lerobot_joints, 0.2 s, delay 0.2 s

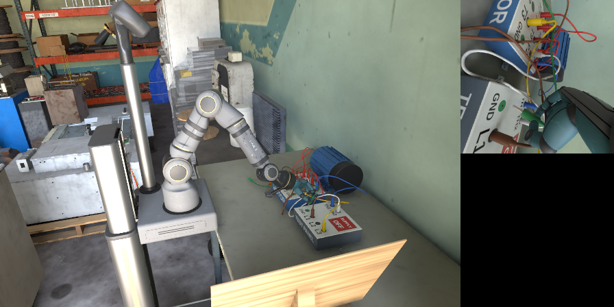R joints 1 25 -20 126 -35 -35 -31, 534 -138 106, 51 -54 -67, 76 65 5, 1, tips 15 29 90, 16 47 91, 5 38 52. Torso joints 586. Base. Camera 39 -1062 764, 18 89 -41, 97 -23 -6
{"j1.pos": 1.4, "j2.pos": 24.6, "j3.pos": -20.1, "j4.pos": 125.7, "j5.pos": -34.9, "j6.pos": -34.8, "j7.pos": -30.8, "grip.pos": 1, "thumb_x.pos": 14.7, "thumb_y.pos": 28.8, "thumb_z.pos": 90.1, "index_x.pos": 15.5, "index_y.pos": 46.5, "index_z.pos": 91.4, "middle_x.pos": 5.3, "middle_y.pos": 38.1, "middle_z.pos": 52.0, "t1.pos": 586.4, "forward.pos": 0.0, "left.pos": 0.0, "turn_left.pos": 0.0}

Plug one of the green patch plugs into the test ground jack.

{"j1.pos": 1.3, "j2.pos": 25.6, "j3.pos": -20.2, "j4.pos": 125.6, "j5.pos": -34.0, "j6.pos": -35.5, "j7.pos": -31.4, "grip.pos": 1, "thumb_x.pos": 16.3, "thumb_y.pos": 40.7, "thumb_z.pos": 84.3, "index_x.pos": 17.6, "index_y.pos": 35.5, "index_z.pos": 85.4, "middle_x.pos": 5.4, "middle_y.pos": 38.1, "middle_z.pos": 52.4, "t1.pos": 586.4, "forward.pos": 0.0, "left.pos": 0.2, "turn_left.pos": 0.0}
